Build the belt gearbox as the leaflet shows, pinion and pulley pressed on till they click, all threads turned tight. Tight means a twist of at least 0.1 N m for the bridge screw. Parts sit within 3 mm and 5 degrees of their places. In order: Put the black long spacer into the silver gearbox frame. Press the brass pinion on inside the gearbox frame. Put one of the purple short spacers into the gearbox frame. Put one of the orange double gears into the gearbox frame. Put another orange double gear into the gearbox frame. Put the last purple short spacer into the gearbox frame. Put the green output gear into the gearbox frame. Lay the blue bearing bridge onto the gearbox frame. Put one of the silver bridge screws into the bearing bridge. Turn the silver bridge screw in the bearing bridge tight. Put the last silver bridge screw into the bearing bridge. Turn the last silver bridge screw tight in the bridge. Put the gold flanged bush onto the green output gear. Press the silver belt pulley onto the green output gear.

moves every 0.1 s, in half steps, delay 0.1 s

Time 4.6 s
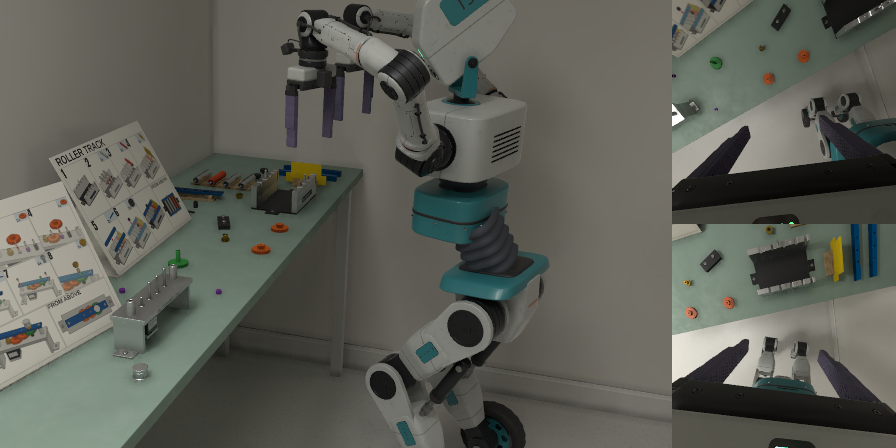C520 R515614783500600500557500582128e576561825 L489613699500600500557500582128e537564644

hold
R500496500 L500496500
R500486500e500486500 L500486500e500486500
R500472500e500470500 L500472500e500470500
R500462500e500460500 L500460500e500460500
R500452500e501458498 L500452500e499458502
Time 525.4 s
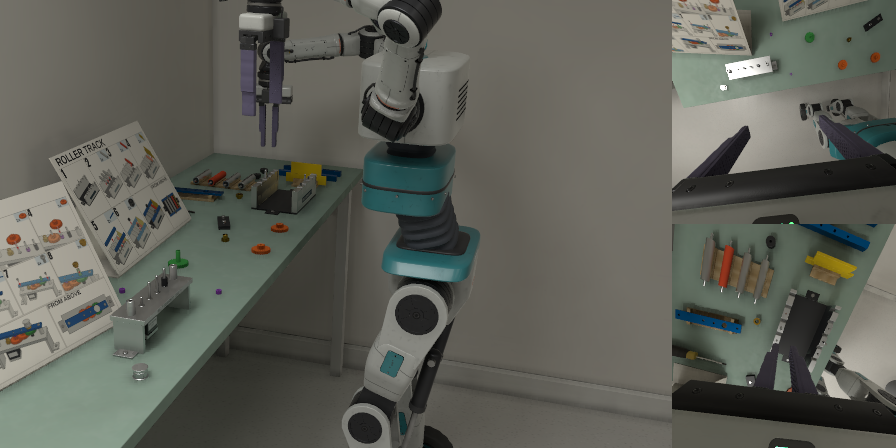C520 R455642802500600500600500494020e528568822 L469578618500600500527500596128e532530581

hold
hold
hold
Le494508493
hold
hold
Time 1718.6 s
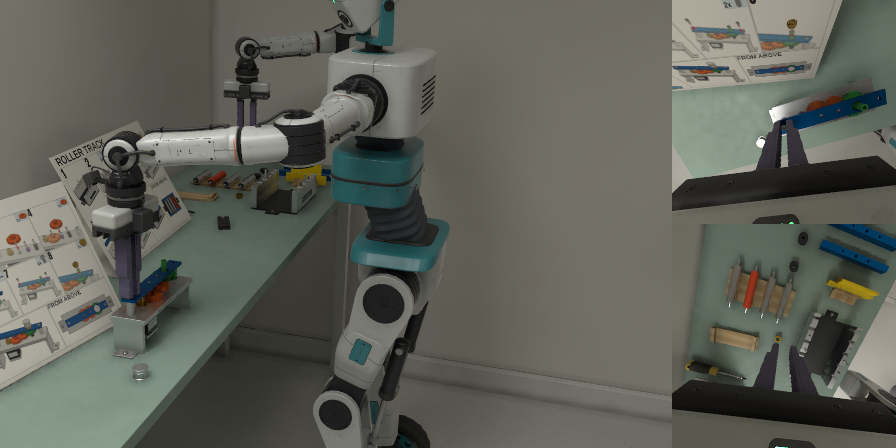C520 R438642815500600500600500494020e510569835 L413658574499600500548500588010e488583577

L505502498501604498500
L505502498501606498500
L505502498498606499500
L503502497498604499500
L503502497499604497500
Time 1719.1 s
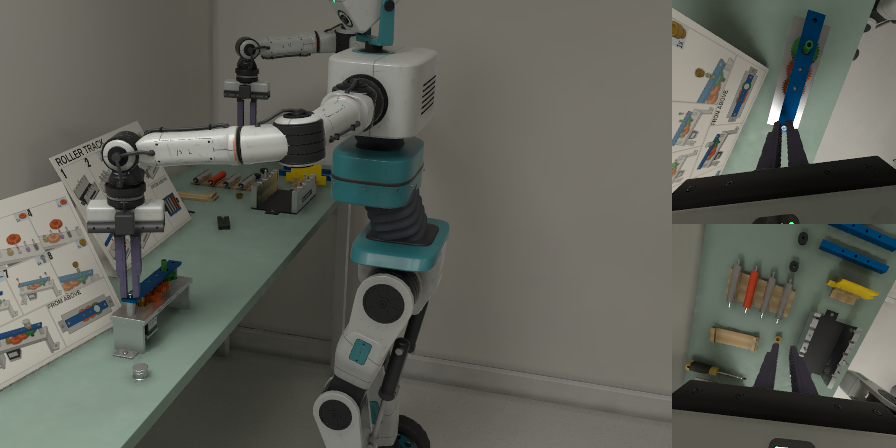C520 R438643815500600500600500494020e510569835 L413658574499600500600501507010e488583577

L503502497501604498500
L503502497500604500500e500502500
L503502499500604500500
L501502498500604500500
L501500498500596500500
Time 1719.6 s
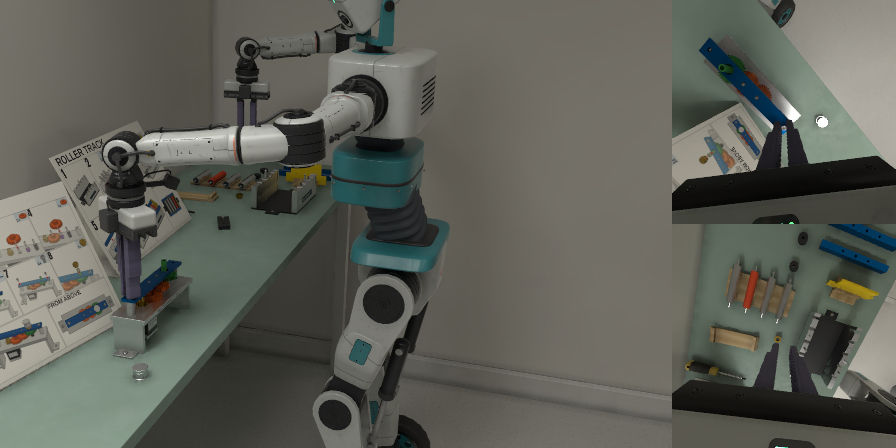C520 R438643815500600500600500494020e510569835 L414659574500600500559500420010e488583577

L501498498500558500500
L501494498500520500500
hold
hold
L500494500498498499510
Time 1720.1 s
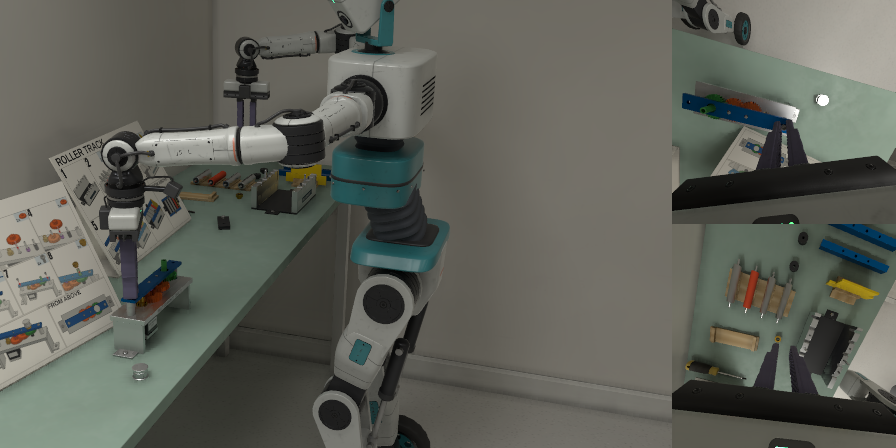C520 R438643815500600500600500494020e510569835 L414659574500600500516500401010e488583577

L500494500498498499506
hold
L500494500
hold
hold
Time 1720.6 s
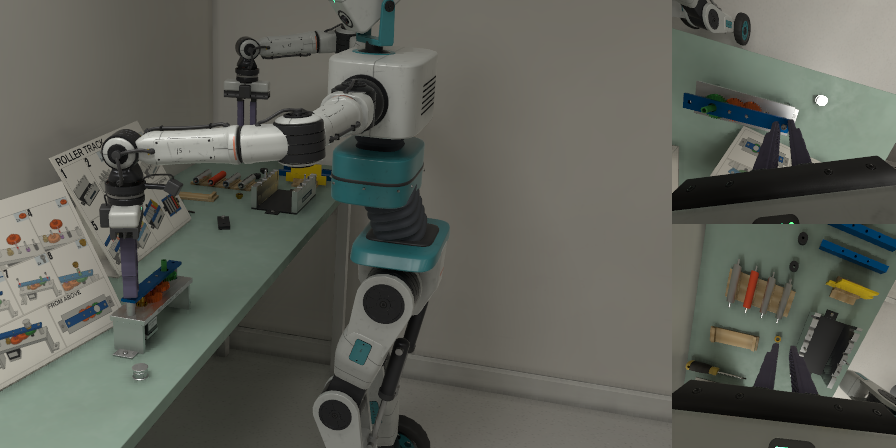C520 R438642815500600500600500494020e510569835 L414658574500600500517500402016e488583577

hold
L500502500
L500504500500492500500
L500504500500454500500
L500502500500414500500
L500500500499396502500
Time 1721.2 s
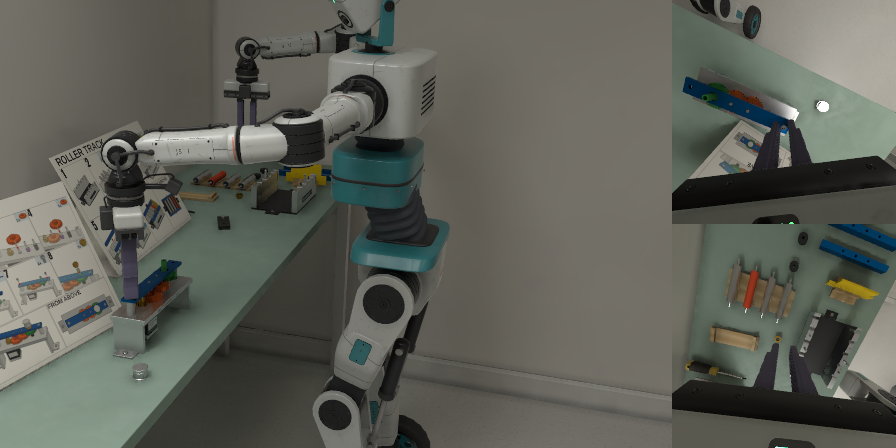C520 R438642815500600500600500494020e510569835 L414658574501600500541500409016e488583577

L500500500499392502500
L500500500500390500500
L500500500500390500500
L500500500500392500500
L500500500500392500500
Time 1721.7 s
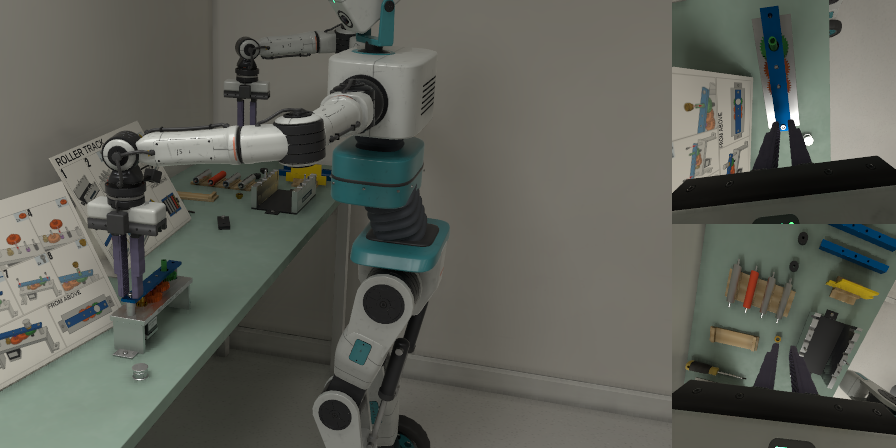C520 R438643815500600500600500494020e510569835 L414658574500600500599500490016e488583577

L500500500500392500500
L500500500500392500500
L500500500500392500500
L500500500500392500500
L500500500500392500500
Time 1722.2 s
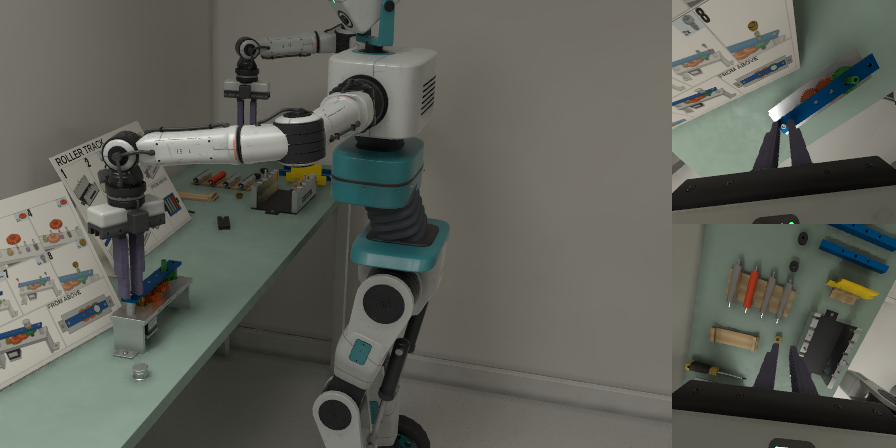C520 R438642815500600500600500494020e510569835 L414658574500600500559500581016e488583577

L500500500500392500500
L500500500500392500500
L500500500500392500500
L500500500500392500500
L500500500500392500500
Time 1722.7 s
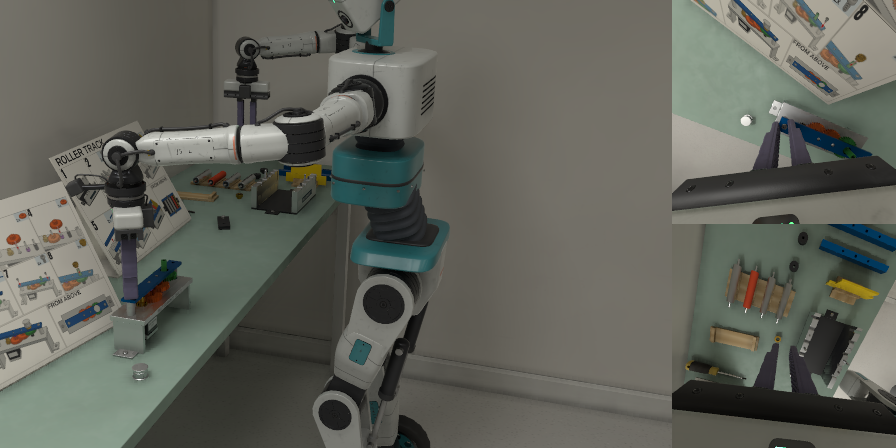C520 R438642815500600500600500494020e510569835 L414658574500600500459500591016e488583577

L499500502500392500500
L500500500500392500500
L500500500500392500500
L500500500500392500500
L500500500500392500500
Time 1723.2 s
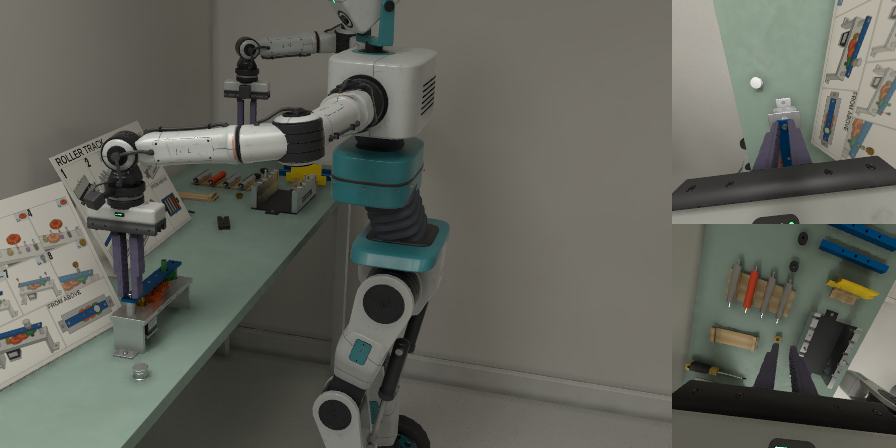C520 R438642815500600500600500494020e510569835 L414658574500600500401501511016e488583577

L502500501499390502500
L500500500499390502500
L500498500500392500500
L500500500500392500500
L500500500500400500500
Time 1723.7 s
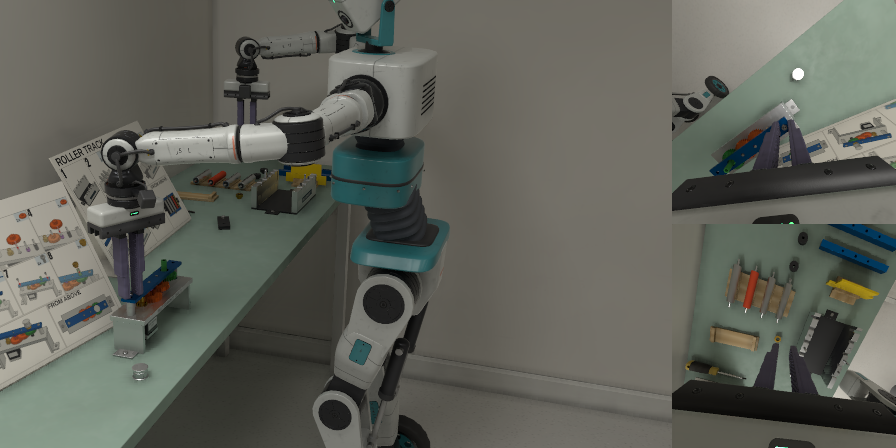C520 R438642815500600500600500494020e510569835 L414658574501600500441500419016e488582577

L500500500500438500500
hold
hold
L500500500500500500484
hold
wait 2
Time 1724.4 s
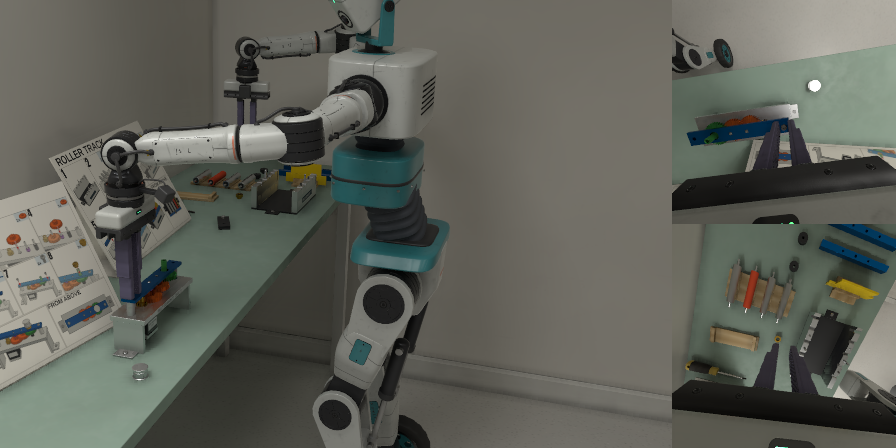C520 R438642815500600500600500494020e510569835 L414658574501600500476500403016e488582577

hold
hold
L500500500500508500500
L500500500500546500500
L500500500500588500500
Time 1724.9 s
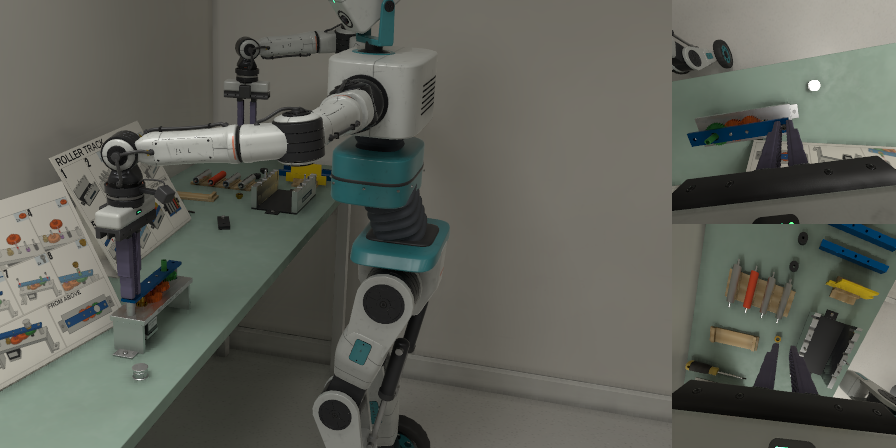C520 R438642815500600500600500494020e510569835 L414658574501600500473500404010e488582577

L500500500500606500500
L500500500502608501500
L499500502502608501500
L501500503500608500500
L501500503500608500500
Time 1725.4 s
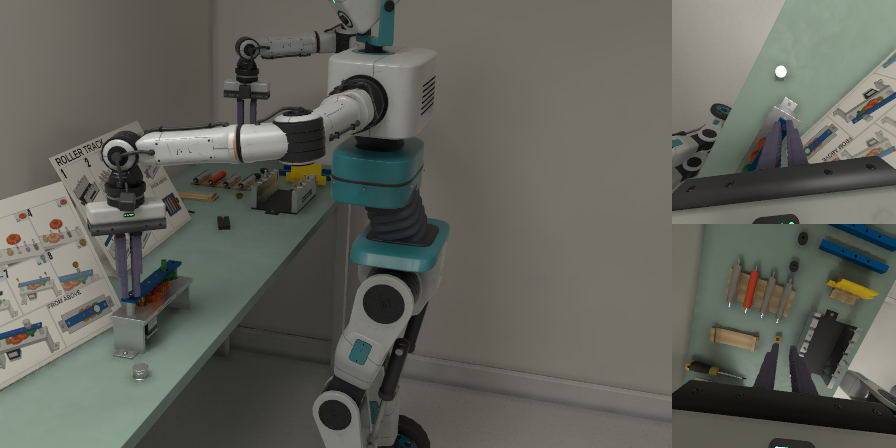C520 R438642815500600500600500494020e510569835 L413658574500600500406500466010e488582577

L501500503501608498500
L504500501501608498500
L504500501501610498500
L504500501501610498500e497504501
L504500501501608498500
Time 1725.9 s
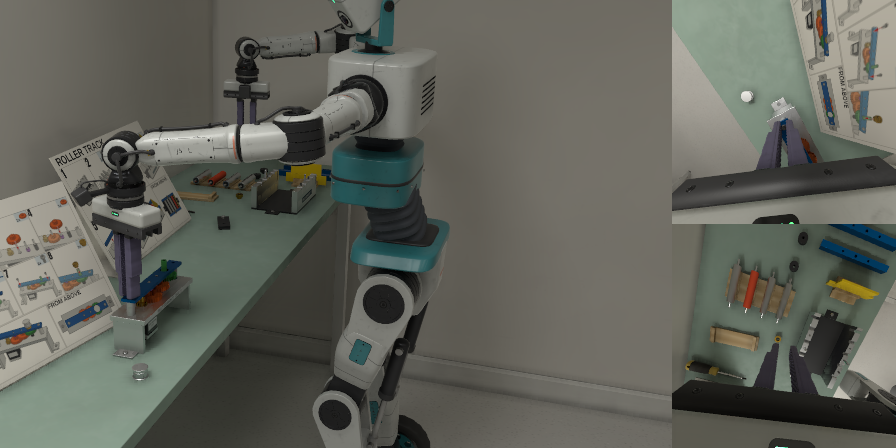C520 R438643815500600500600500494020e510569835 L413658574500600500424500565010e488582577

L504500501499608497500
L504500501499608497500
L504500500501608498500
L504500500501608498500
L504500500500608500500
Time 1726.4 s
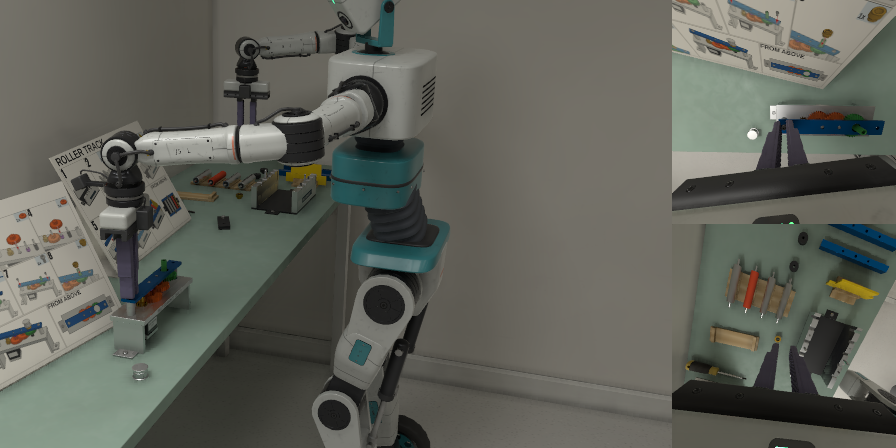C520 R438642815500600500600500494020e510569835 L413658574500600500518500598010e488583577

L505498498498608499500
L505498498498608499500
L503498497499608497500
L503498497499608497500
L503498497500608500500
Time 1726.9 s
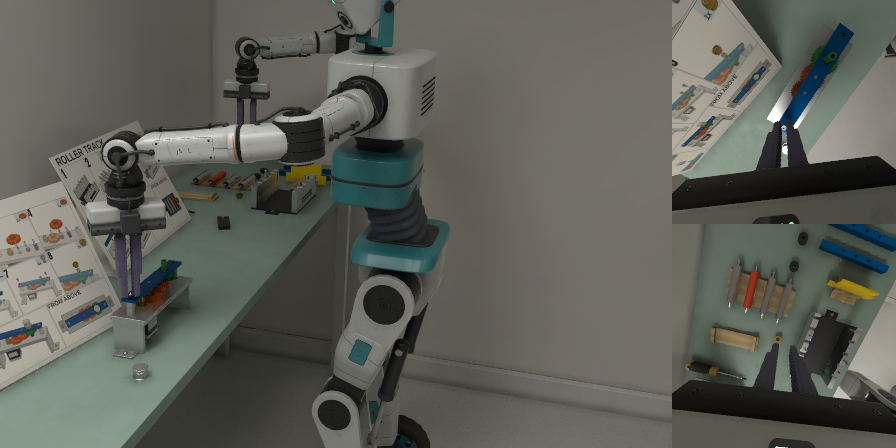C520 R438643815500600500600500494020e510569835 L413658574500600500594500534010e488582577

L503498497500608500500
L503498497500608500500
L501498496500608500500
L501498496498608499500
L501498498497608501500
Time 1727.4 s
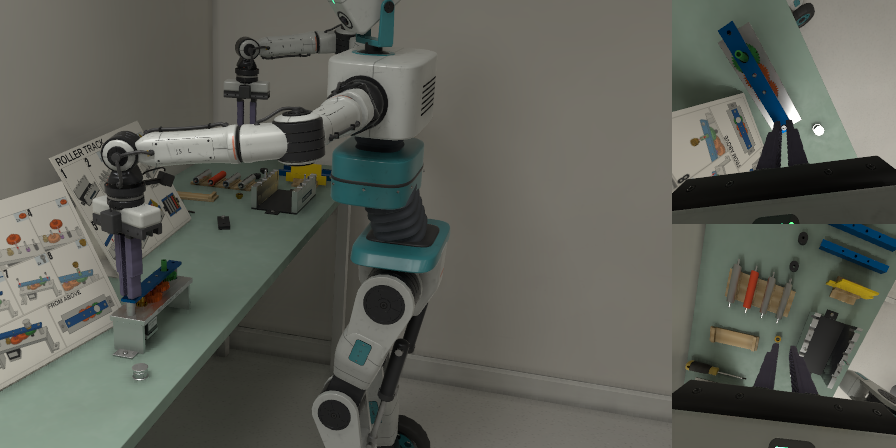C520 R438643815500600500600500494020e510569835 L414658574500600501576500435010e488582577

L501498498500600500500
L501498498500562500500
hold
L501498498500502500500
L501498498500500500500
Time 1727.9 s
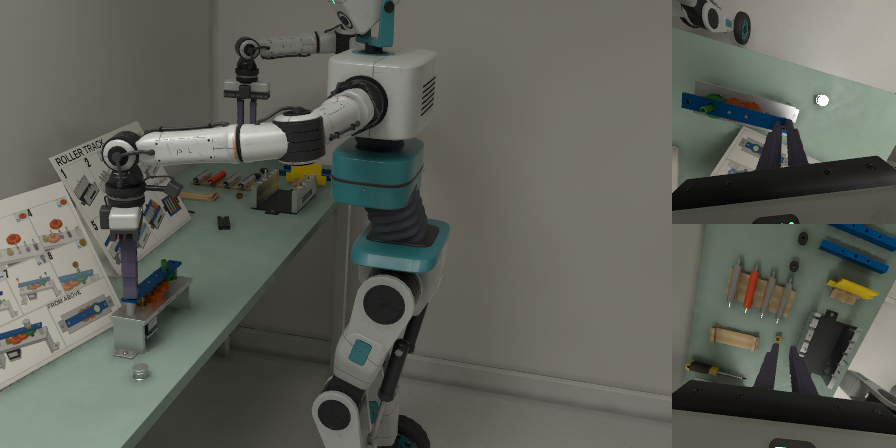C520 R438643815500600500600500494020e510569835 L414658574500600500517500401010e488582577

hold
L500498500500500500510
L500498500500500500506
hold
hold
L500500500
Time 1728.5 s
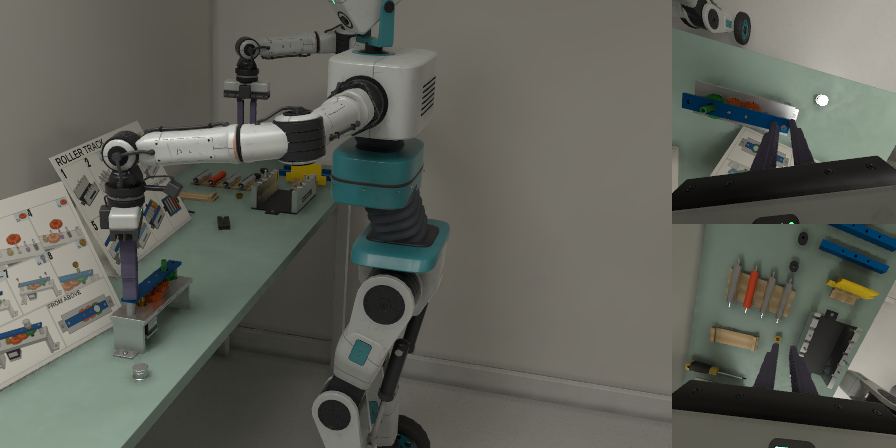C520 R438642815500600500600500494020e510569835 L414658574500600500517500401020e488582577

hold
L500502500500492500500
L500502500500454500500
L500502500500412500500
L500500500500394500500
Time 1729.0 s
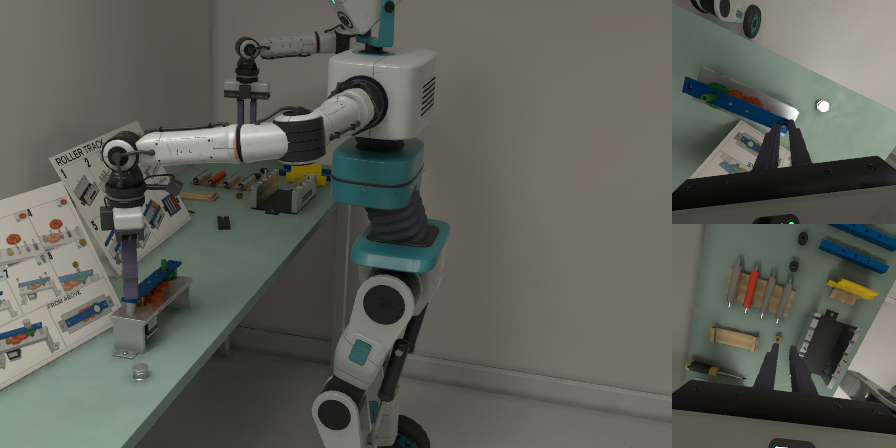C520 R438642815500600500600500494020e510569835 L414658574500600500541500409016e488582577

L499500502500392500500
L500500500500392500500
L500500500500392500500
L500500500498392499500
L500500500498392499500
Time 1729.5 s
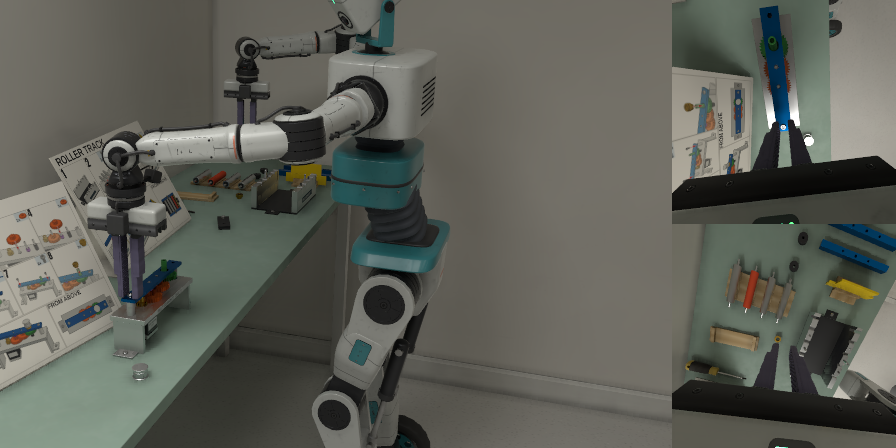C520 R438642815500600500600500494020e510569835 L414658574500600500599500490016e488582577

L500500500500392500500
L500500500500392500500
L500500500500392500500
L500500500500392500500
L500500500500392500500
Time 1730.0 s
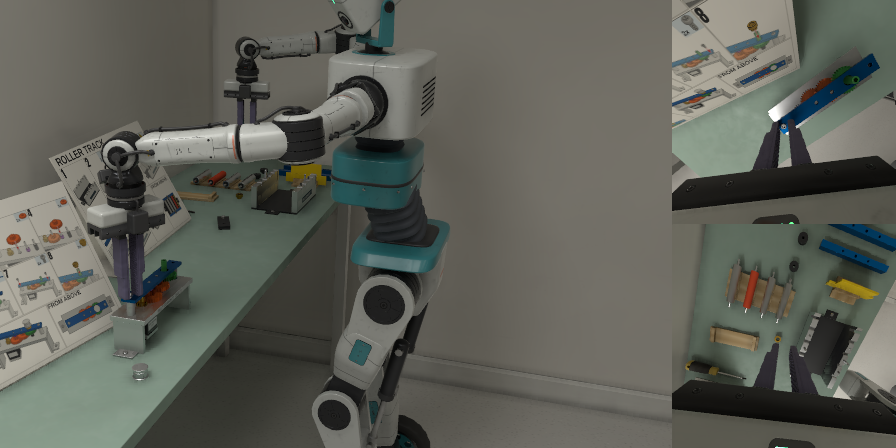C520 R438642815500600500600500494020e510569835 L414659574500600500559500581016e488582577

L500500500500392500500
L500500500500392500500
L500500500500390500500
L500500500500390500500
L500500500500392500500
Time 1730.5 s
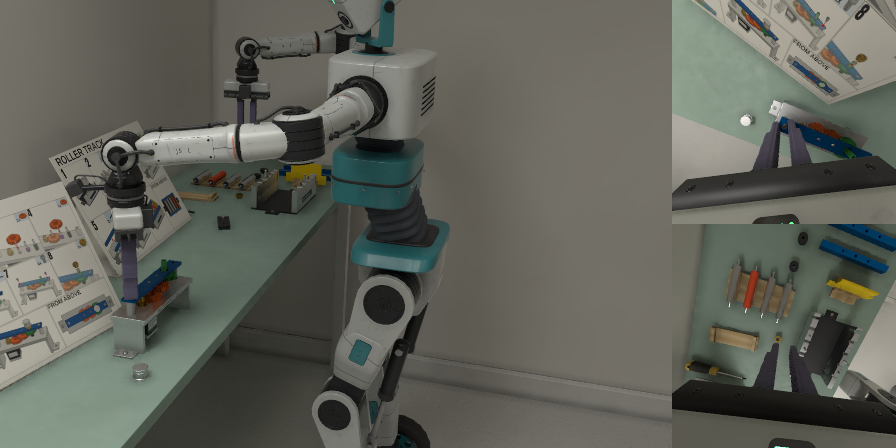C520 R438642815500600500600500494020e510569835 L414658574500600500459500591016e488582577

L500500500500392500500
L500500500500392500500
L500500500500392500500
L500500500500392500500
L500500500500392500500
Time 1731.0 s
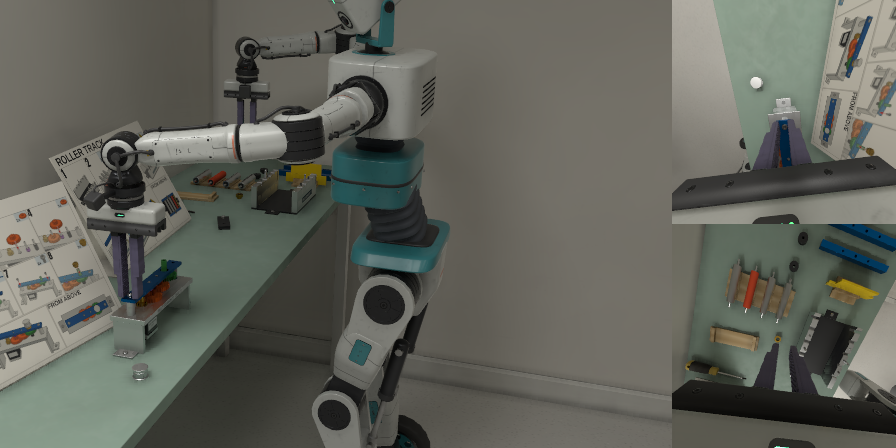C520 R438642815500600500600500494020e510569835 L414658574501600500401501510016e488582577

L500500500499392502500
L500500500499392502500
L500500500500392500500
L500500500500392500500
L500500500500400500500
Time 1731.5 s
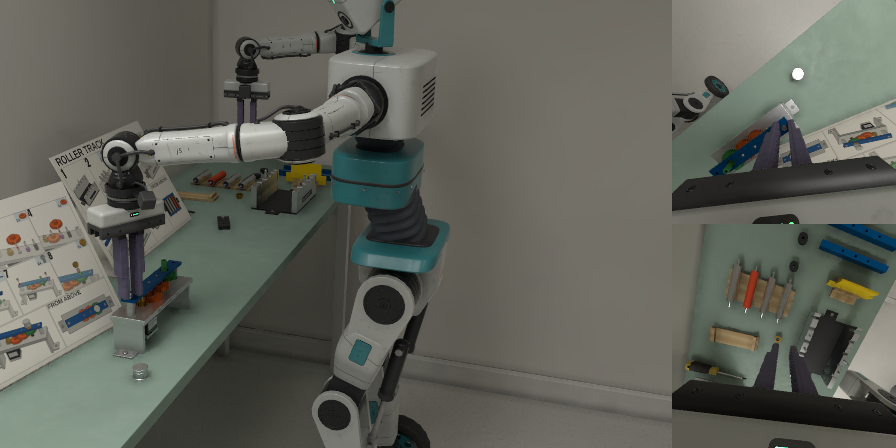C520 R438642815500600500600500494020e510569835 L414659574500600500441500419016e488582577

L500500500500438500500
L500500500500478500500
hold
L500500500500502500484
hold
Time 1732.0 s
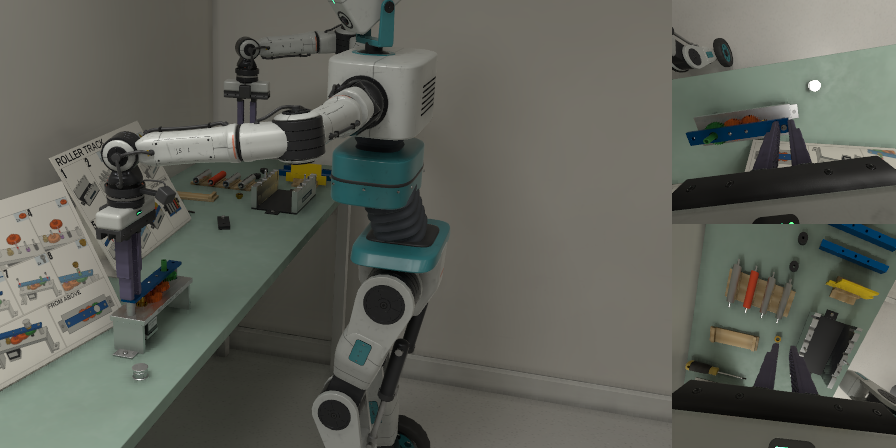C520 R438642815500600500600500494020e510569835 L414659574500600500476500403016e488582577

L500500500500500500500
hold
L500500500
hold
L500500500500508500500
L500500500500546500500
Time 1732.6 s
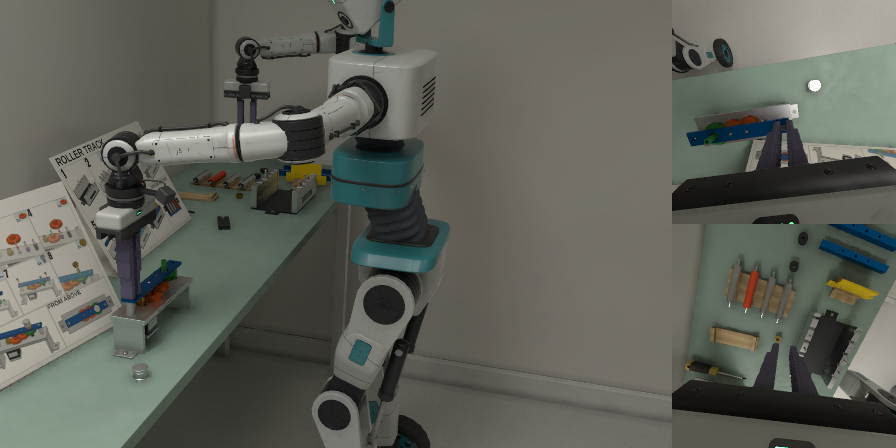C520 R438642815500600500600500494020e510569835 L414659574500600500476500403010e488582577

L500500500500588500500
L500500500500606500500
L500500500500608500500
L502500501500608500500
L501500503500608500500
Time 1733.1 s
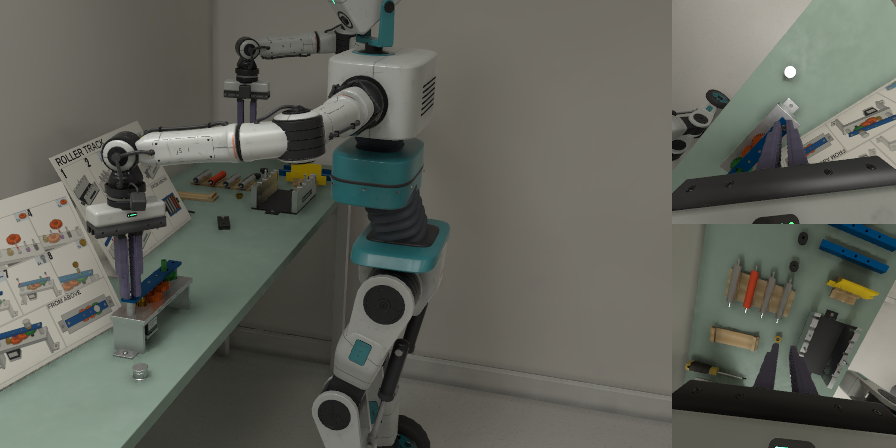C520 R438642815500600500600500494020e510569835 L414659574500600500415500448010e488582577

L501500503501608498500
L501500503501608498500
L504500501501608498500
L504500501501608498500
L504500501501608498500
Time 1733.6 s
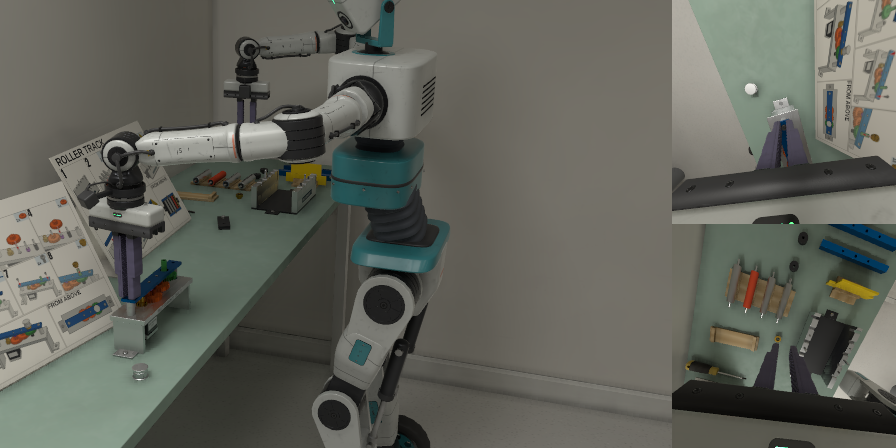C520 R438642815500600500600500494020e510569835 L413659574500600500412500547010e488581577

L504500501501610498500
L504500501501610498500
L504498501499608497500
L504498500499608497500
L504498500500608500500
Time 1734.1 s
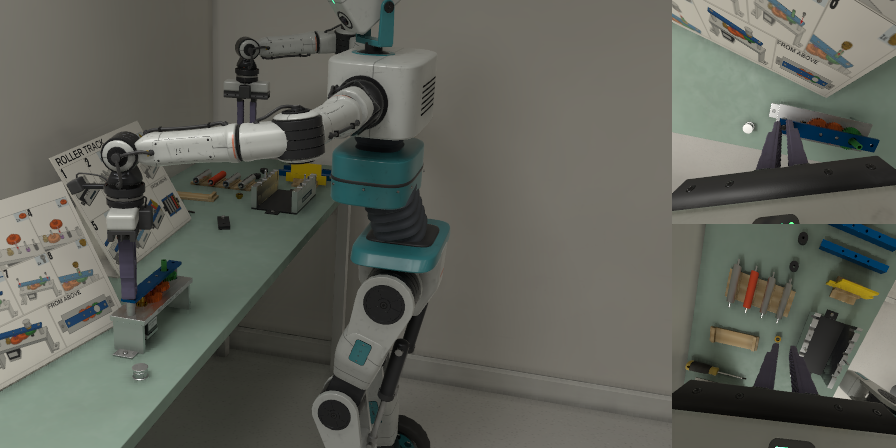C520 R438643815500600500600500494020e510569835 L413659574500600500497500600010e488582577

L504498500500608500500
L505498498499608497500
L505498498499608497500
L503498497498608499500
L503498497500608500500
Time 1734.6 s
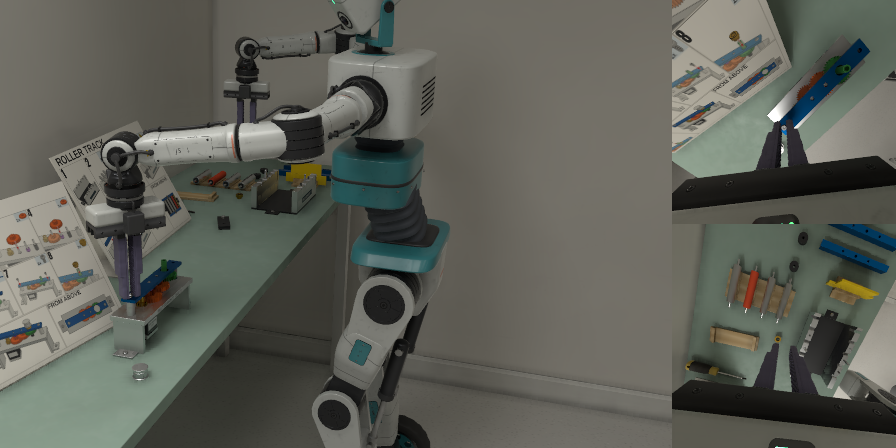C520 R438643815500600500600500494020e510569835 L413659574500600500585500552010e488581577

L503498497500608500500
L503498497498608499500
L503498497498608499500
L501498496500608500500e501504498
L501498496500608500500
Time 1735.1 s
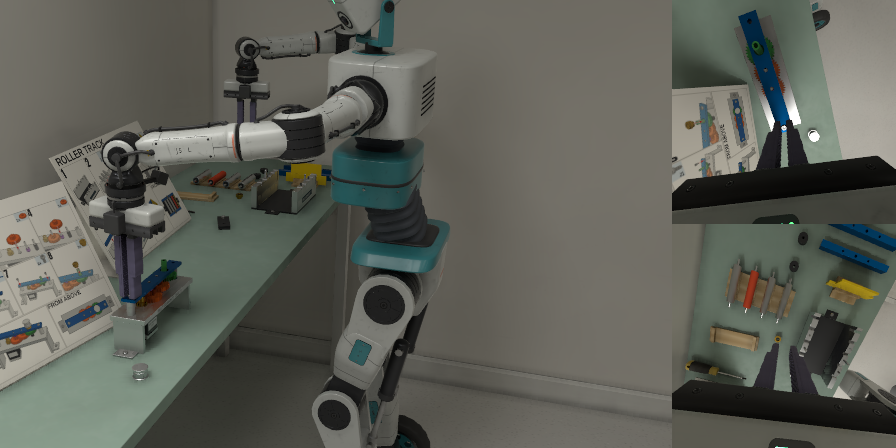C520 R438643815500600500600500494020e510569835 L413659574500600500588500452010e488581577

L501498498500608500500
L501498498500600500500
L501498498500560500500
L501498498500520500500
hold
